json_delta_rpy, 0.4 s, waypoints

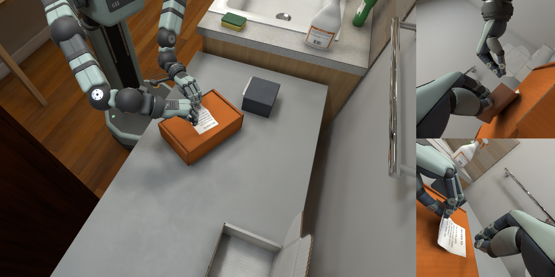R 709 -204 142, 27 32 -91, 59 69 42, 0, tips 12 34 104, 18 42 106, 3 40 105, -10 42 102. L 654 -144 116, 74 -19 -64, -62 16 -77, 0, tips 12 -41 103, 17 -48 104, 4 -48 105, -11 -43 100. Base. Camera 1063 -526 773, -36 40 -84, 74 67 0

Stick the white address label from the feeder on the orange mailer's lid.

{"right": {"position": {"x": 8.7, "y": 41.7, "z": -26.3}, "grip": 0.01, "thumb": {"thumb_x": 0.6, "thumb_y": 2.9, "thumb_z": -0.9}, "index": {"index_x": -0.4, "index_y": -2.6, "index_z": -0.7}, "middle": {"middle_x": 0.6, "middle_y": -1.4, "middle_z": -0.7}, "ring": {"ring_x": 0.0, "ring_y": 0.2, "ring_z": 0.4}}, "left": {"position": {"x": -6.2, "y": -0.4, "z": -17.7}, "thumb": {"thumb_x": 2.1, "thumb_y": -19.9, "thumb_z": -10.7}, "index": {"index_x": -0.4, "index_y": 16.9, "index_z": -8.8}, "middle": {"middle_x": 0.1, "middle_y": 7.9, "middle_z": -4.0}, "ring": {"ring_x": 0.0, "ring_y": -0.4, "ring_z": 0.4}}}
